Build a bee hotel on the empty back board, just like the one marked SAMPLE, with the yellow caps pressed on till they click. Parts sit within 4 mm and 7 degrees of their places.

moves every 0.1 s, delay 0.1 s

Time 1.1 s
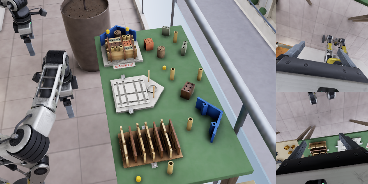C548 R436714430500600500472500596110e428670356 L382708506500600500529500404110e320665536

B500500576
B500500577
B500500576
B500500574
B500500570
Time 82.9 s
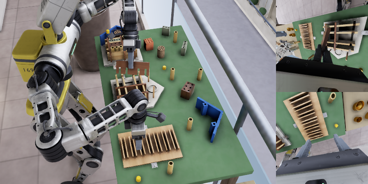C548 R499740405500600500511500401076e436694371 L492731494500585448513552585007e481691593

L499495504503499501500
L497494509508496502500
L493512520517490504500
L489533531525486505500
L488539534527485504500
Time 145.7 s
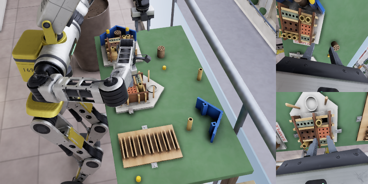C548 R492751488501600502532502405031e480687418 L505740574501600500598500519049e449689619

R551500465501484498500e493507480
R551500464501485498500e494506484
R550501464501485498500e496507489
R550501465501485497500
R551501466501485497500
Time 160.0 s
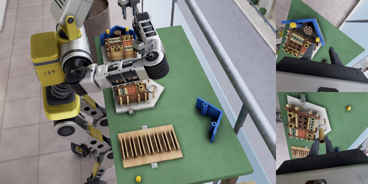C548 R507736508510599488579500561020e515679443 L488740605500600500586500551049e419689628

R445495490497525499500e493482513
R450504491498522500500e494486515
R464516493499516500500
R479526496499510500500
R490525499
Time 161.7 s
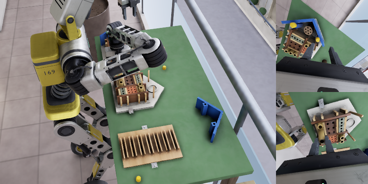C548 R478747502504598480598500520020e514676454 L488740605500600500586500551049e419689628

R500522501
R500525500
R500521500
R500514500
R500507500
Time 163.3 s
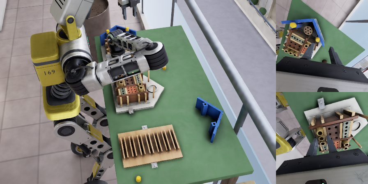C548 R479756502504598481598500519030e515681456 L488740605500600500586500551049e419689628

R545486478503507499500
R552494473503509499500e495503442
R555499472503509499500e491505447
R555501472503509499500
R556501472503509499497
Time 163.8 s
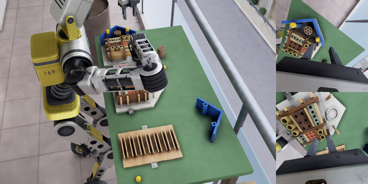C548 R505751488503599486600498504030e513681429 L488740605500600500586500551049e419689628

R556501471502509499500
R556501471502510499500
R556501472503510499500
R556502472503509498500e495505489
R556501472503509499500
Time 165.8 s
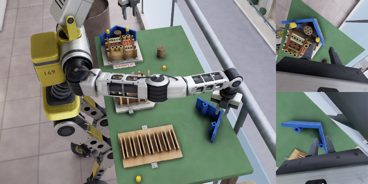C548 R588756447500600500590500456024e517699432 L488740605500600500586500551049e419689628

hold
R500501500
R500507500
R500515500
R500523500
R500527501
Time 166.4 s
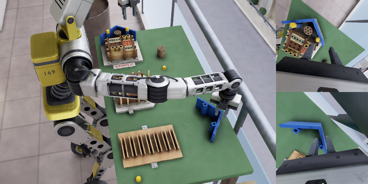C548 R588760447500600500590500456024e517700431 L488740605500600500586500551049e419689628

R500522501
R499517499499500501476
R498513498
R497511498
hold
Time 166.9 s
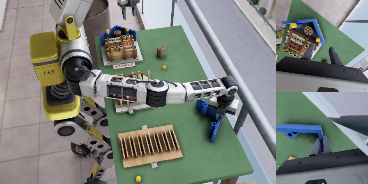C548 R588767447504600502590497457010e517703429 L487740605501600500586499551049e419689628

hold
hold
R497511498498501504514
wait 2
R497507498
R497501498
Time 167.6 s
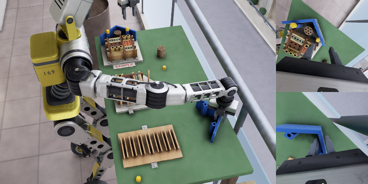C548 R589768447505600503590497457024e517704428 L487740605501600500586499551049e419689628

R497492498497501506500
R498480499497501505500
R498470501
R497469500
R498476499
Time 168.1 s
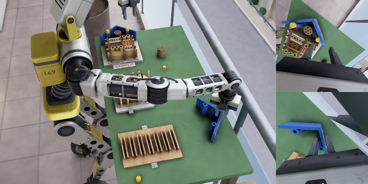C548 R588760447501600500590499457024e517700431 L488740605500600500586500551049e419689628

R500485500
R500493501
hold
hold
hold
hold
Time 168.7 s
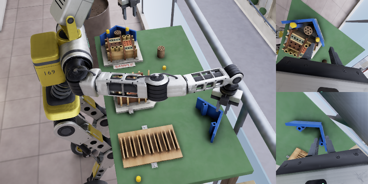C548 R588752447500600500590500456024e517697431 L488740605500600500586500551049e419689628

R500511499
R501521498
R501530498
R501534500
R500528500
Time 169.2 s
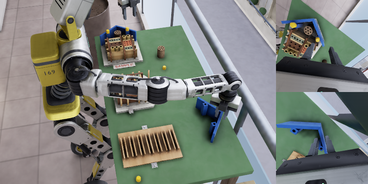C548 R588761446500600500590500456024e517701431 L488740605500600500586500551049e419689628

R500518500
R499515499499501503476
hold
hold
hold
hold
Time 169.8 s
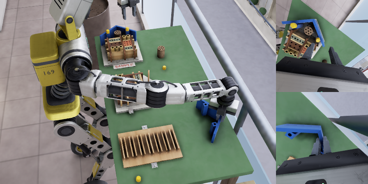C548 R589767447505600503590497457010e517704429 L487740605501600500586499551049e419689628

hold
R496510497496501505514
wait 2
R497508498
R497503498
R496496498
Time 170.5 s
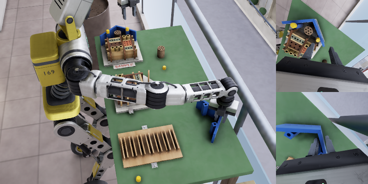C548 R589767447505600503590496458024e517704428 L487740605501600500586499551049e419689628

R497486499
R498474500
R497470501499501503500
R498470500
R499474499
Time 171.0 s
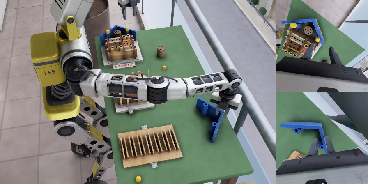C548 R588756447501600500590499457024e517700431 L488740605500600500586500551049e419689628

R500480499
R500488500
R500495501
R500499500
hold
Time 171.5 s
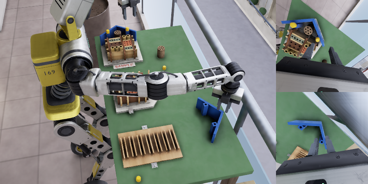C548 R588749446500600500590500456024e517696432 L488740605500600500586500551049e419689628

hold
hold
R501512500
R501526500
R501537500
R501541499
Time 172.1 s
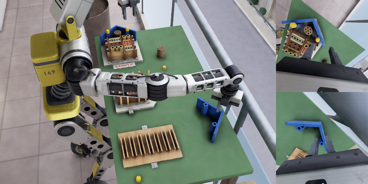C548 R588754446500600500590500456024e517698432 L488740605500600500586500551049e419689628

R500533500
R500521500
R499517499499500502476
R498514498
hold
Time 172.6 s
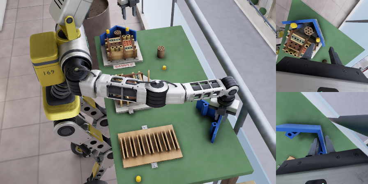C548 R589766447505600503590497457024e517704429 L487740605501600500586499551049e419689628

hold
hold
hold
R496510497496501506514
hold
hold
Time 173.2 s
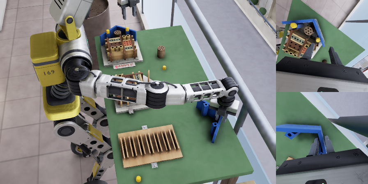C548 R589767447506600504591496458024e517704429 L487740605501600500586499551049e419689628

hold
R495504497
R495494497e504494517 Le501500500
R496482498
R498470500
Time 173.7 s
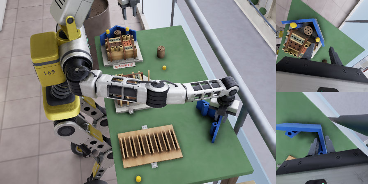C548 R589765446504600502591497458024e517703429 L488740605500600500586500551049e419689628

R497466501
R498466500
R499470499
R500476500
R500484500
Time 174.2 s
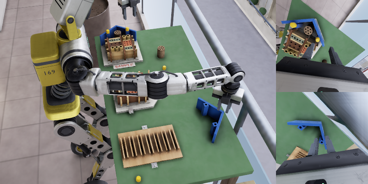C548 R588748446501600500590499457024e517695432 L488740605500600500586500551049e419689628

hold
R500499499
hold
hold
hold
R500512500
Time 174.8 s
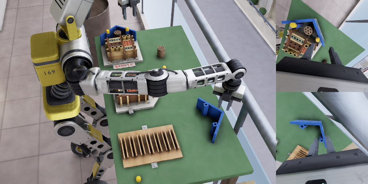C548 R588745446500600500590500457024e517693433 L488740605500600500586500551049e419689628

R500523500
R500526500
R500523500
R500514500
hold
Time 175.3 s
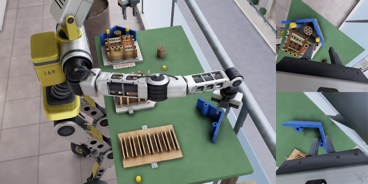C548 R588756446500600500590500457024e517698432 L488740605500600500586500551049e419689628

hold
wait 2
R501507500
R502516500
R501524501
R501527500500499500500
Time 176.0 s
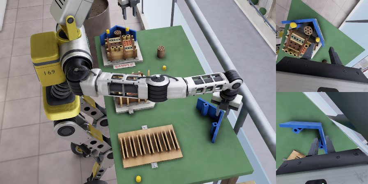C548 R589760446500600500590500457024e518700433 L488740605500600500586500551049e419689628

R500521499
R498520498498500503476
R498516498
hold
hold
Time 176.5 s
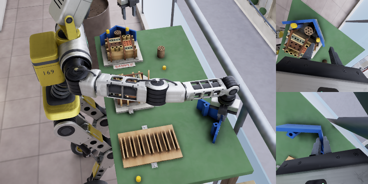C548 R590766447506600503591496459010e517704431 L487740605501600500586499551049e419689628

hold
hold
R495514498497502506514
hold
hold
hold
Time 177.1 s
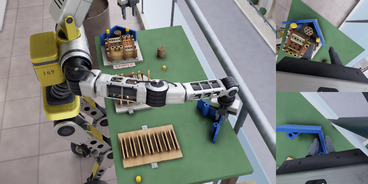C548 R590767447506600504591496459024e517704430 L487740605501600500586499551049e419690628

R495505497
R495496497
R496484497
R498471499
R497469501498501504500
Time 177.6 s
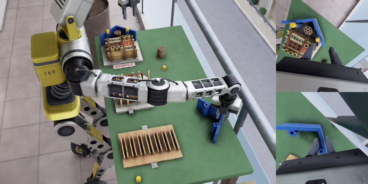C548 R590762446503600501591498458024e517702431 L488740605500600500586500551049e419690628

R497475500
R499485499
R500494499
hold
hold
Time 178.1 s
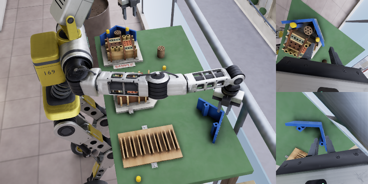C548 R589753446500600500590500457024e518697434 L488740605500600500586499551049e419689628

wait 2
R500510500
R501521499500499500500
R502530499
R501534500
R500528500
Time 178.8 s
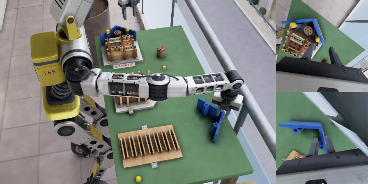C548 R589760446500600500591500458024e518702435 L488740605500600500586500551049e419689628

R498523498499500502476
R497521497
hold
hold
hold
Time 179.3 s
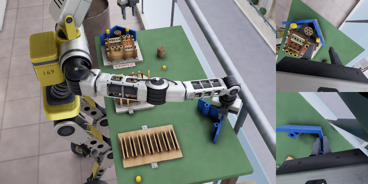C548 R591765447506600504591496459010e518704432 L487740605501600500586499551049e419689628

hold
R495518495495501507514
hold
R494517495
hold
R491512495
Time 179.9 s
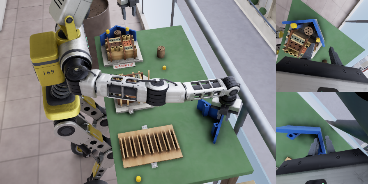C548 R592765447508600505592495460024e518704431 L487740605501600500586499551049e419689628

R491504495
R492494495
R493482496
R494472499
R496470500
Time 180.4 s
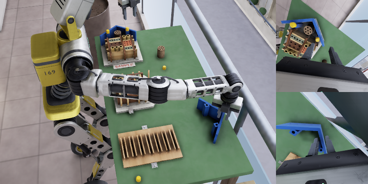C548 R590760446502600501591499459024e518702433 L488740605500600500586500551049e419690628

R498474499
R499480499
R499488499
R500495500
hold
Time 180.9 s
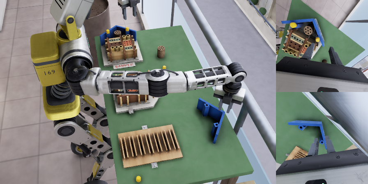C548 R589749446500600500591500459024e518696436 L488740605501600500586499551049e419689628

hold
hold
hold
R500513500
R501526499
R502536498
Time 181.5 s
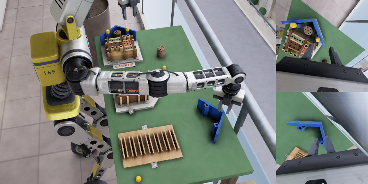C548 R590753446500600500591500459024e518697436 L488740605501600500586500551049e419689628

R501540499
R500534500
R499526500499500500500
R497524498497500504476
hold
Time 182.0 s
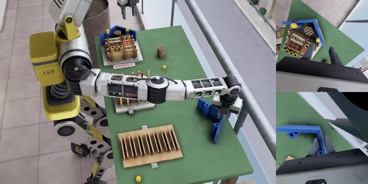C548 R591764447506600504591496459024e518704434 L487740605501600500586499551049e419689628

hold
hold
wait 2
R492520495494501508514
hold
hold
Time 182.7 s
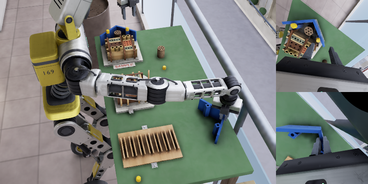C548 R592764447508600505591495460022e518704433 L487740605501600500586499551049e419689628

hold
R489514495
R489504495
R491492496
R493478497
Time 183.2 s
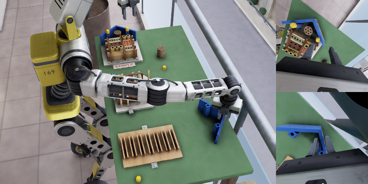C548 R592764446506600503592496460024e518704432 L487740605501600500586499551049e419690628

R495467500
R496465500
R498470500
R499476499
R499484499
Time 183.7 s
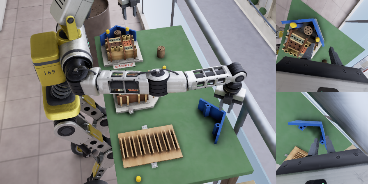C548 R590749446501600500591499459024e518697437 L488740605501600500586499551049e419689628

hold
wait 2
R500500500
hold
hold
R500501503500494500500
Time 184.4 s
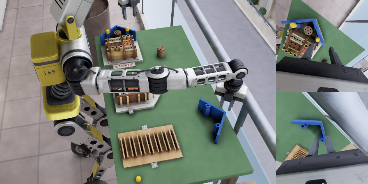C548 R590745446500600499591500459024e518695438 L488740605500600500586500551049e419689628

R499502506500486500500
R498505509500476500500
R497507511500468500500
R497509514500464500500
R497509515500463500500
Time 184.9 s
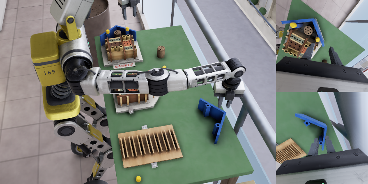C548 R589747450501600499600499500024e518695436 L488740605500600500586500551049e419689628

R497509514500462501500
R497509513500463501500e499500503
R497509514501465500500
R497508513501468500500
R498512508500478500500
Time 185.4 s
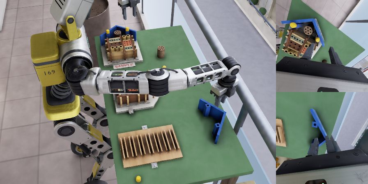C548 R587752458500600500577500564024e518696437 L488740605500600500586500551049e419690628

R499513505500488500500
R500508502500495500500
R500503500
hold
hold
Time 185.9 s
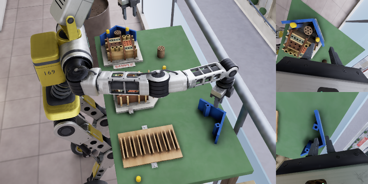C548 R587756460500600500565500576024e518698437 L488740605500600500586500551049e419690628

hold
R502507499
R504515498
R503523499
R501527499
R500522499
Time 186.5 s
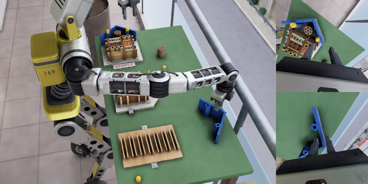C548 R588763459500600500565500576024e519702439 L488740605500600500586500551049e419690628

R500513500
R500506501
hold
hold
R500500499500500500476
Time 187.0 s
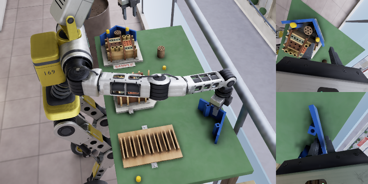C548 R588769459500600500565500576024e519706440 L488740605500600500586500551049e419690628

hold
R500500500
hold
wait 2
R499491501
R496482504
